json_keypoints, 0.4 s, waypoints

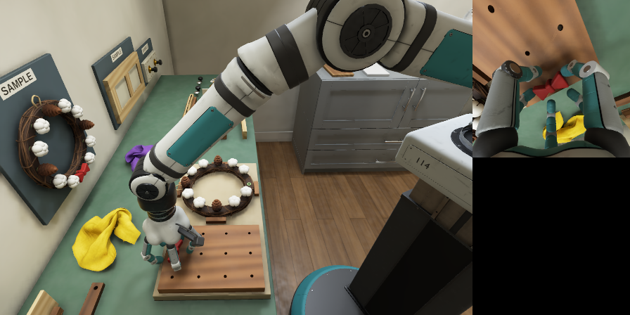R 667 -237 67, 0 0 -100, 93 -36 0, 61, tips 0 -38 146, 37 -12 146, 22 31 147, -23 32 146, -37 -12 147. Base. Camera 657 154 649, -31 -72 -62, -92 40 -1
{"arm": {"points": [667.2, -236.9, 186.9, 628.9, -222.2, 67.1, 704.6, -251.4, 66.8], "thumb": [0.0, -37.8, 146.5], "index": [37.5, -12.3, 146.3], "middle": [22.4, 31.4, 146.6], "ring": [-23.1, 31.8, 146.1], "little": [-36.5, -11.6, 146.9]}, "base": [0.0, 0.0, 0.000]}

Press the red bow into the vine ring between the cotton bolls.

{"arm": {"points": [666.9, -236.1, 185.9, 634.8, -223.7, 66.0, 698.3, -248.3, 65.8], "thumb": [0.0, -30.1, 146.5], "index": [37.3, -11.9, 146.4], "middle": [17.8, 25.1, 146.5], "ring": [-20.4, 27.8, 146.1], "little": [-34.9, -11.3, 145.9]}, "base": [0.1, -0.1, 0.000]}
